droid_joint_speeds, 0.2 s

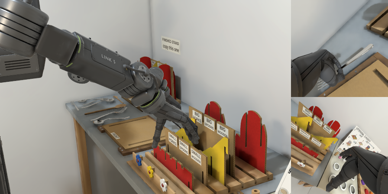R joints 23 102 -54 124 48 -30 54, 402 -414 199, 0 0 -100, 100 0 0, 81, tips 13 -10 103, 18 89 104, 3 90 105, -11 90 102, -24 88 86. L joints 36 14 -42 64 17 -66 41, 592 138 20, -20 -4 -98, -97 -15 20, 0, tips 15 -32 90, 16 -45 91, 5 -38 53, -9 -36 47, -18 -35 42. Torso joints 830. Base. Camera 98 -1266 612, 26 92 -31, 96 -29 -6

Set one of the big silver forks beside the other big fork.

[-0.01, -0.01, 0.01, -0.02, 0.02, 0.01, -0.02, 0.00, 0.000, 0.000, 0.000, 0.000, 0.000, 0.000, 0.000, 0.000, 0.000, 0.000, 0.000, 0.000, 0.000, 0.000, 0.000, -0.56, 0.62, 0.17, 1.12, 0.10, -0.29, 0.08, 1.00, 0.000, 0.000, 0.000, 0.000, 0.000, 0.000, 0.000, 0.000, 0.000, 0.000, 0.000, 0.000, 0.000, 0.000, 0.000, 0.000, 0.000, 0.000, 0.00]
